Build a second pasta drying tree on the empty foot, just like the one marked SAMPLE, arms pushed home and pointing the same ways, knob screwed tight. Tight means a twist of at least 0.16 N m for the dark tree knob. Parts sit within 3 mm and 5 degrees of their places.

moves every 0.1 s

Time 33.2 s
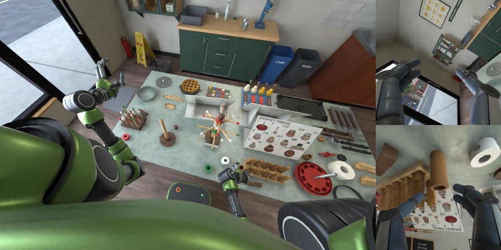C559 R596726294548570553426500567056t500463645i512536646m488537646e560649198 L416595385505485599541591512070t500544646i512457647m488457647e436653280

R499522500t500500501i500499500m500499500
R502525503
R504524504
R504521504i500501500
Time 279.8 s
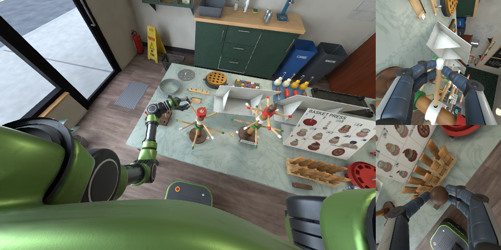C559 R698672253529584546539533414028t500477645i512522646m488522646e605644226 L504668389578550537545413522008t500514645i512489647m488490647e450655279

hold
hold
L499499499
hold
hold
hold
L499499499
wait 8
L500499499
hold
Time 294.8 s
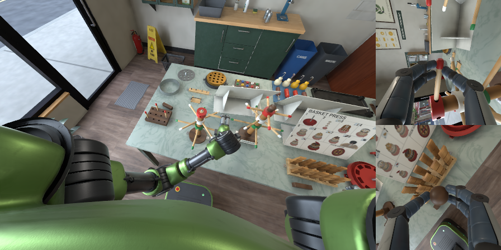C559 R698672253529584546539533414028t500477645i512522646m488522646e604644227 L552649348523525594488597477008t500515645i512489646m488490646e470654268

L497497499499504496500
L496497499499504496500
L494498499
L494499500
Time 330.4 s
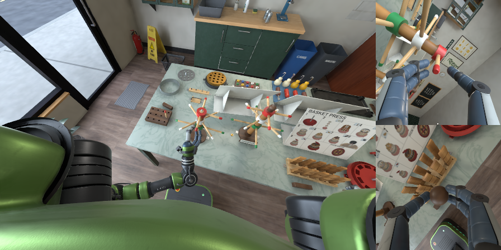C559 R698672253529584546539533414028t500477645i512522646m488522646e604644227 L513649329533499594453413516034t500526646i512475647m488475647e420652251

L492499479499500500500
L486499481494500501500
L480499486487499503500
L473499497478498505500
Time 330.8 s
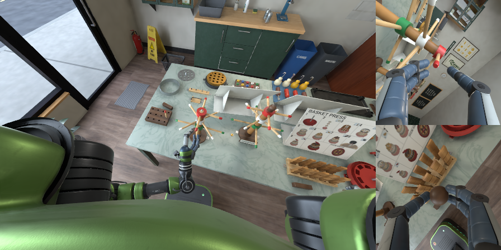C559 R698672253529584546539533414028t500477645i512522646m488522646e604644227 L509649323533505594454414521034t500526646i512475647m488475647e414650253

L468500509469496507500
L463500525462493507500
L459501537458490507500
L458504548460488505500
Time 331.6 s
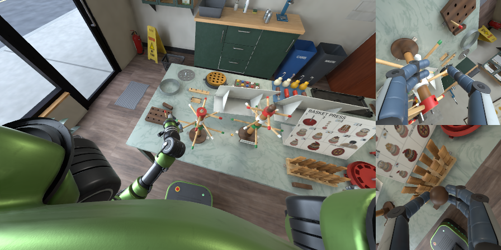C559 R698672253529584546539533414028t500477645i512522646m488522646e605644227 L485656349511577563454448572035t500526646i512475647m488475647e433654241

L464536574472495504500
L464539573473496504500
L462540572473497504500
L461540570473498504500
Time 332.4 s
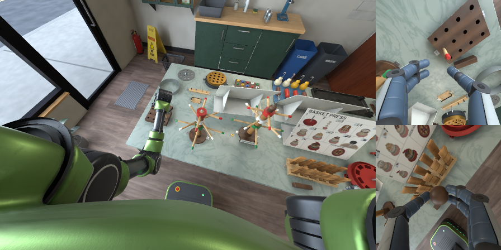C559 R698672252529584546539533414028t500477645i512522646m488522646e604644226 L462684393501600507453494588035t500526646i512475647m488475647e455651291

L485537520492499501500
L493532507
L497527501
L498517499
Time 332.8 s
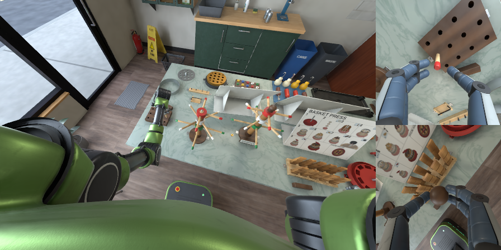C559 R698672252529584546539533414028t500477645i512522646m488522646e605644226 L459695398500600499452501588035t500526646i512475647m488475647e455648298

L498510499
hold
hold
hold
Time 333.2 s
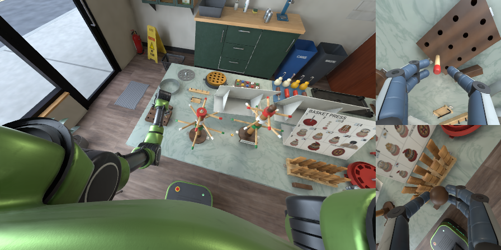C559 R698672252529584546539533414028t500477645i512522646m488522646e605644226 L459698398500600500452500588035t500526646i512475647m488475647e455648297

hold
Lt500495500i500505500m500505500
hold
Lt500495500i500505500m500505500
Lt500495500i500505500m500505500
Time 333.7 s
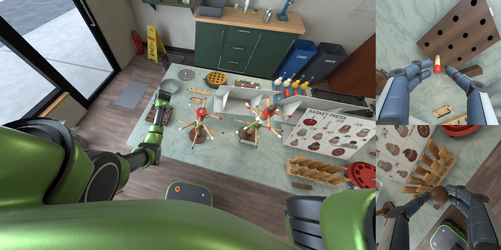C559 R698672252529584546539533414028t500477645i512522646m488522646e605644226 L459698398500600500452500588025t500521646i512479647m488479647e455648297

Lt500495500i500505500m500505500
Lt500495500i500505500m500505500
Lt500495500i500505500m500505500
Lt500495500i500505500m500505500
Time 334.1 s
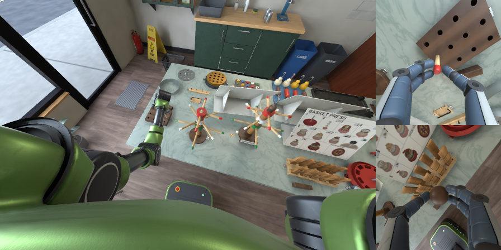C559 R698672252529584546539533414028t500477645i512522646m488522646e605644226 L459698398500600500452500588014t500515646i512485647m488485647e455648297

Lt500495500i500505500m500505500
Lt500495500i500506500m500505500
Lt500495500i500506500m500505500
Lt500498499i500502499m500502499
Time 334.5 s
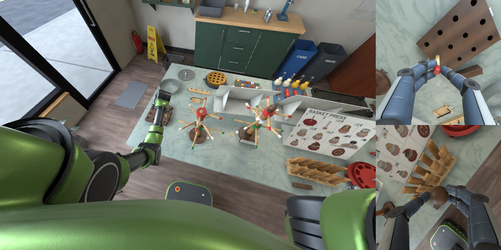C559 R698672252529584546539533414028t500477645i512522646m488522646e605644226 L459697398500600500452500588005t500511646i512489648m488489647e455648297

Lt500495497i500503498m500503498
Lt500492496i500505497m500505497
L499497499
L499489499i500506498m500506498
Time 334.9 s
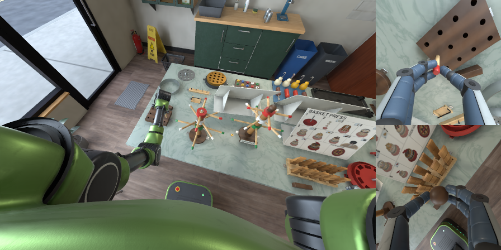C559 R698672252529584546539533414028t500477645i512522646m488522646e605644226 L459697398500600500452500588004t500510645i512490647m488490646e455648297

L499479499
L499470499
L499464498499501498500
L501458495497500492500
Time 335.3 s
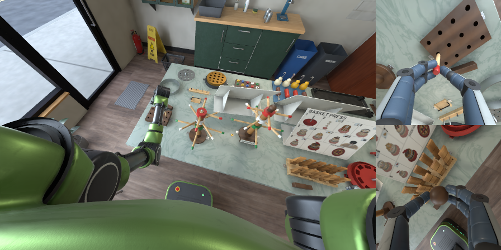C559 R698672252529584546539533414028t500477645i512522646m488522646e604644226 L459687398501600500453501588004t500510645i512490647m488490646e455648298

L504455491495500483500
L508457485492499472500
L512461479489500462500
L514464475487501456500
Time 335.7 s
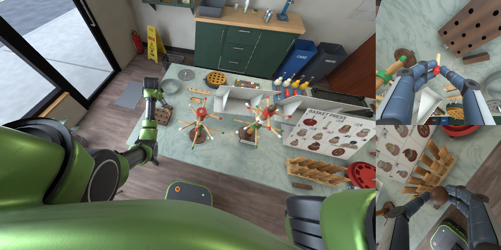C559 R698672252529584546539533414028t500477645i512522646m488522646e604644226 L463674393533594490456524586004t500510645i512490647m488490646e451646301

L515466473486501453500
L516469473486501453500
L516470472486501452500
L518471471486501452500
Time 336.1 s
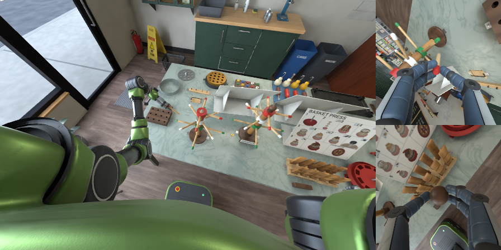C559 R698672252529584546539533414028t500477645i512522646m488522646e605644226 L470662383575562477479556580004t500510645i512490647m488490646e444646302

L520472470486502452500
L523473470486502453500
L526475471487501456500
L529481475489501466500
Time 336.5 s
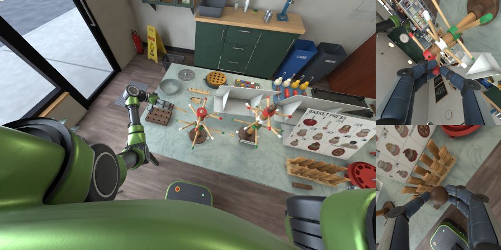C559 R698672252529584546539533414028t500477645i512522646m488522646e605644226 L479652373594513469514570570004t500510645i512490647m488490646e441648296

L530488480492500477500
L527494487
L520498491
L511499496
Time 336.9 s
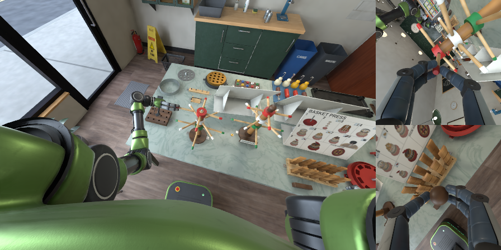C559 R698672253529584546539533414028t500477645i512522646m488522646e605644226 L488650369595497468524571566004t500510645i512490647m488490646e444651291

hold
hold
L498500499
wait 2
L500500500500501499500
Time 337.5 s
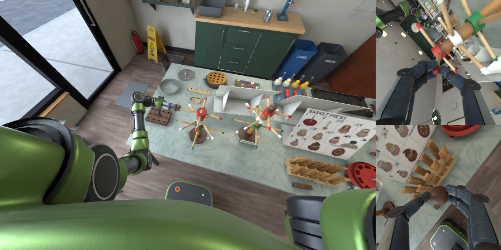C559 R698672252529584546539533414028t500477645i512522646m488522646e605644226 L488650369595497469524571566004t500510645i512490647m488490646e444651290

L501500502500503498500
L503500502
L505499501
L504499499500501500500
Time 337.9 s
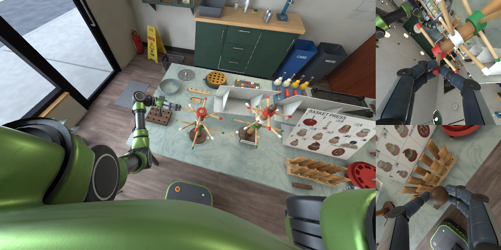C559 R698672252529584546539533414028t500477645i512522646m488522646e605644226 L490650369594496466527571565004t500510645i512490647m488490646e444651292

hold
hold
hold
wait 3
Li500507497
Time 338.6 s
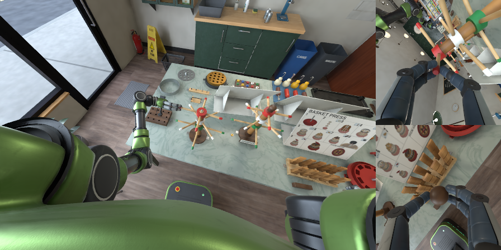C559 R698672252529584546539533414028t500477645i512522646m488522646e605644226 L490650369594496466527571565004t500510645i512490647m488490646e445650292

L500499499
hold
hold
L500500499
L501500499
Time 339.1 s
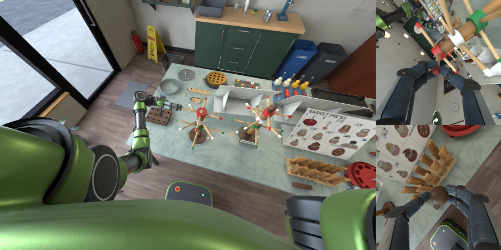C559 R698672252529584546539533414028t500477645i512522646m488522646e605644226 L491650369594496466527571565003t500510645i512490646m488490646e445651292

hold
L501499499
L501499498
L502499498
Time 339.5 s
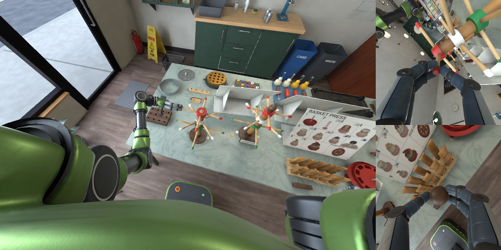C559 R698672252529584546539533414028t500477645i512522646m488522646e605644226 L492650369594496465527571565003t500510645i512490646m488490646e445651292

L504500497
L505500497500500499500
L505500497
L505499497
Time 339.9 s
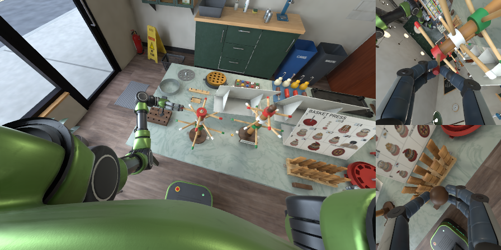C559 R698672252529584546539533414028t500477645i512522646m488522646e605644226 L493650369594495466528571565003t500510645i512490646m488490646e446651291

L505499497
L505499497
L504500497
L502502498499500498500
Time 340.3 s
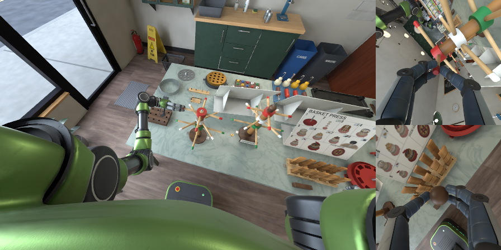C559 R698672252529584546539533414028t500477645i512522646m488522646e605644226 L495650368594495465528571565003t500510645i512490646m488490646e446651290

L501503499499500496500
L499503499
hold
hold
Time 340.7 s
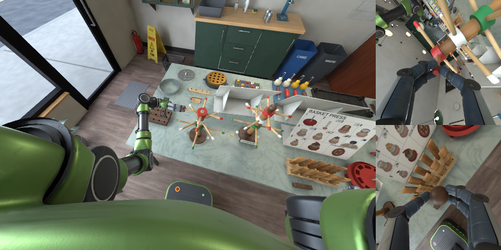C559 R698672252529584546539533414028t500477645i512522646m488522646e605644226 L496651368593492465530570565003t500510645i512490646m488490646e446651290

L499500499
hold
Lt500495498i500506498
Lt500498499i500503499m500503499
Lt500501500i500499500m500499500
Lt500502500i500498500m500498500
Lt500503500i500497500m500497500
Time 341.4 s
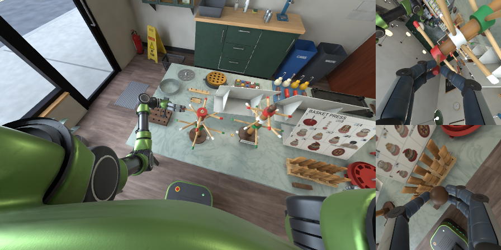C559 R698672253529584546539533414028t500477645i512522646m488522646e605644226 L496651368593492466530570565007t500512645i512488647m488488647e446651290

Lt500504500i500496500m500496500
Lt500509500i500490500m500490500
Lt500512500i500488500m500488500
Lt500510500
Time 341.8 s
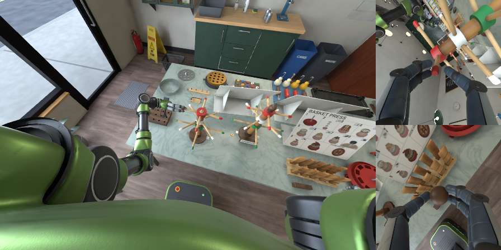C559 R698672253529584546539533414028t500477645i512522646m488522646e605644226 L496651368593492466530570565027t500522645i512478647m488478647e446651290

Lm500495500
hold
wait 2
R495498509497497498500
R491497522493494496500 L499501499
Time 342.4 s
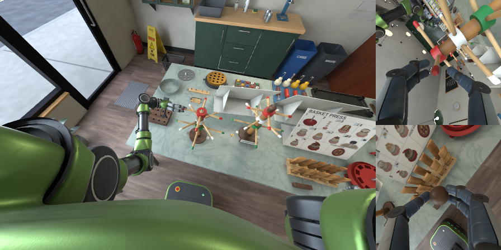C559 R698672253529584545540532414028t500477645i512522646m488522646e605644227 L496651368594492466530570565034t500526645i512475647m488475647e446651290

R483495540487490493500 L494500501
R477493555482487490500 L487500503
R470491566479484488500 L478498505
R467490573477483487500 L470499506
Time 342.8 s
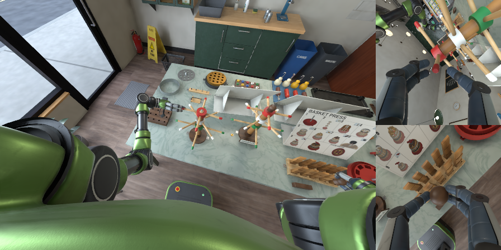C559 R692671269532589534554512417028t500477645i512522646m488522646e600647235 L493651369593492466530570564034t500526645i512475647m488475647e445651291

R465490576476482485500 L465503494502497506500
R467492577475482484500 L463509477505492514500
R468495578475480483500 L466515457508487522500
R470496578476480483500 L471519443509484527500
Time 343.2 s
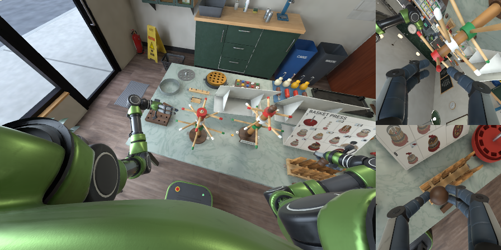C559 R682669294543589515569478431028t500477645i512522646m488522646e595648247 L482654363596505473516570569034t500526645i512475647m488475647e444653283

R470494578479481485500 L478518442508485526500
R468492576484484489500 L484515450507487522500
R463485570495492499500 L490509467505492515500
R457476561508501511500 L495505483502496508500
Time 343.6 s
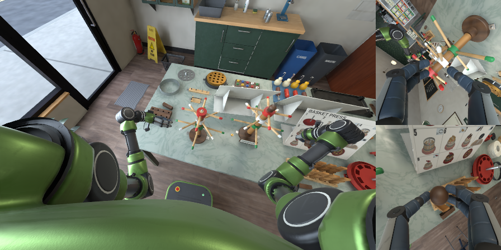C559 R672666321553585506576456452028t500477645i512522646m488522646e593646262 L475660348594533490486564576034t500526645i512475647m488475647e449657261

R452466546518509524500i500484495m500483495
R449458530523512533500t500524490i500482494m500481494
R446453517523510538500t500527488i500480492m500478492
R442450508521506540500t500528487i500478492m500477492
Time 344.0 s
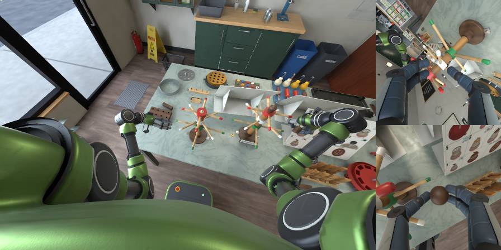C559 R655654334526594522578493437028t500477645i512522646m488523646e596643264 L475661346593535491483563576034t500526645i512475647m488475647e449657259

R436453505517500537500 L499499498
R431457505513493533500m500476491
R427466509510487527500
R424474513507482521500
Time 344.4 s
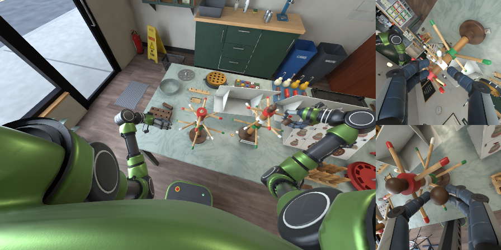C559 R632640339489592538575533443028t500478644i512522646m488523646e596644264 L474661346593535491483563576034t500526645i512475647m488475647e449657259

R422483518506478515500
R422490524506476509500
R424495531507474504500
R427498538509474501500
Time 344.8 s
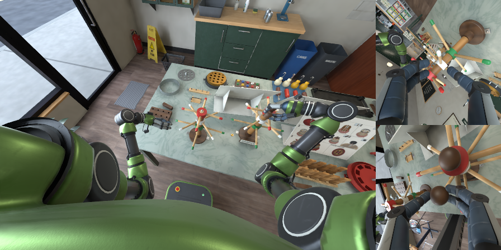C559 R606636347468587538582545466028t500478644i512522646m488523646e590645268 L475661346593535491483563576034t500526645i512475647m488475647e449657259

R432499545511474498500
R437498552514474495500
R442495558517475493500
R445491561519476493500
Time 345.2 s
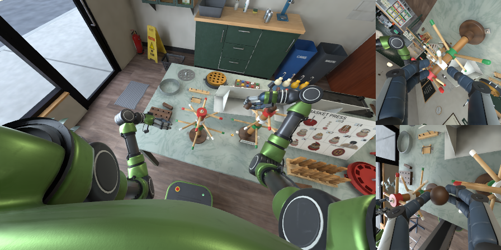C559 R585635364460583539590543499028t500478644i512522646m488523646e585641279 L475661346593535491483563576034t500526645i512475647m488475647e449657259

R446487560521477492500
R444484557523478492500
R439482548524478492500
R432481537524479491500
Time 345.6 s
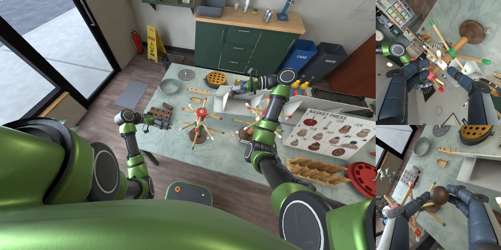C559 R566631384456577547589531533028t500478644i512522646m488523646e579634292 L475661346593535491483563576034t500526645i512475647m488475647e449657259

R428484514523481491500
R426488490521483492500
R432494465517487494500t500526488
R440498447514490495500t500525490i500479492m500477492
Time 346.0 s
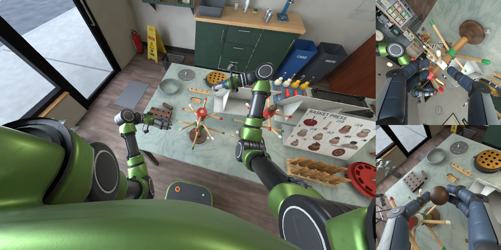C559 R542627385453569556582511556028t500478644i512522646m488523646e569636292 L475661346593535491484563576034t500526645i512475647m488475647e450657258

R451501436510494496500t500523491i500481493m500479493
R461503431508496497500t500525490i500479492m500477492
R472506437505498498500t500527488i500477491m500476491
R481510447
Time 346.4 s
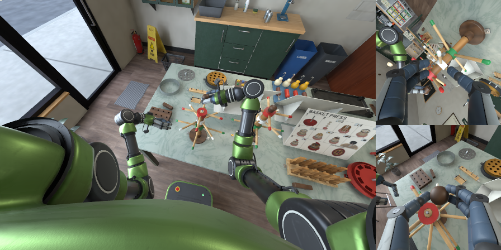C559 R526627365453564561579501561028t500478644i512522646m488523646e561647276 L475661346593535491484563576034t500526645i512475647m488475647e450657259

R489514464501499500500
R495517481i500478491
R499514493t500521493i500483494m500481494
Rt500519493i500484494m500482494
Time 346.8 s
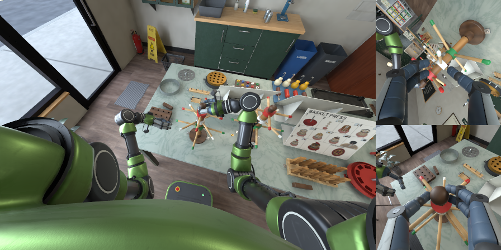C559 R523632356453564561579500561028t500478644i512522646m488523647e560651266 L475661346593535491484563576034t500526645i512475647m488475647e450657259

hold
hold
hold
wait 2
R501500498 L501500498
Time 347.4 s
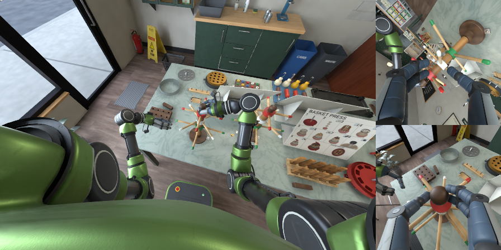C559 R524633356453564561579500561028t500477645i512522646m488523647e560652266 L475661346593535491484563576034t500526645i512475647m488475647e450657259

R502500498 L502500498
hold
R501499498
hold
L500499499
hold
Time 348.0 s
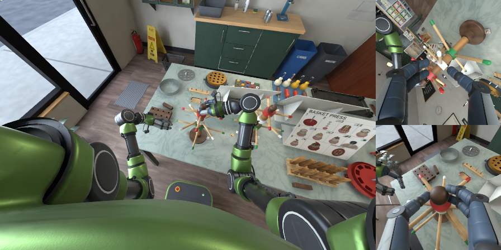C559 R524633356453564561579500561028t500477645i512522646m488523647e560652266 L475661346593535491484563576034t500526645i512475647m488475647e450657259

hold
R500501501498500501500
R500503502496500502500
R500504502
R500504500
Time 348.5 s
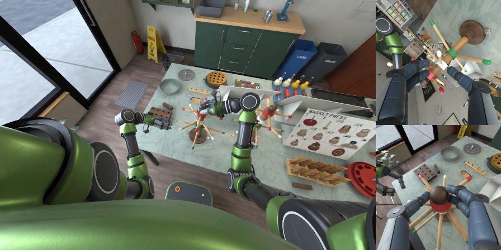C559 R524634357452565559579503561028t500477645i512522646m488523647e560651267 L475661346593535491484563576034t500526645i512475647m488475647e450657259

R500503499
hold
hold
hold
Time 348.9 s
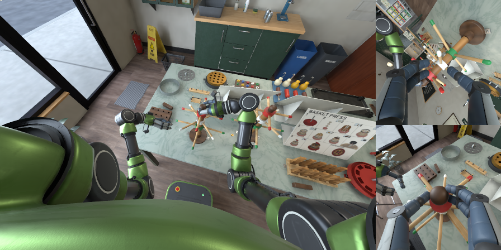C559 R524635357452565558579504561028t500477645i512522646m488523647e560651266 L475661346593535491484563576034t500526645i512475647m488475647e450657259

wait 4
R500500499
R501501499
R501502499
R501503498
R500504498
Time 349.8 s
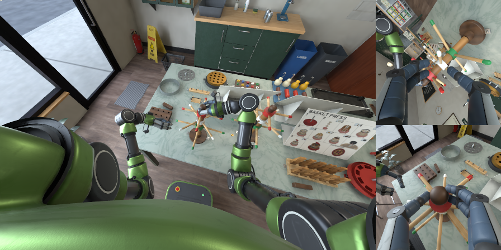C559 R524636357452565558579504561028t500477645i512522646m488523647e560652266 L475661346593535491484563576034t500526645i512475647m488475647e450657259

R500504499
R500504499
R500504499
hold
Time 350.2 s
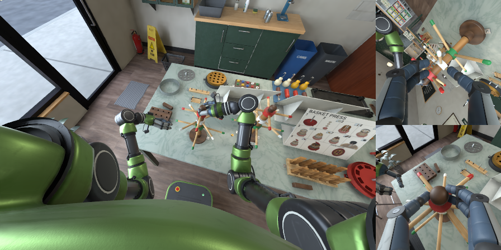C559 R524637357452565558579504561028t500477645i512522646m488523646e560652265 L475661346593535491484563576034t500526645i512475647m488475647e450657259

R500499499t500521492i500482494m500481493
Rt500522492m500480493
hold
hold
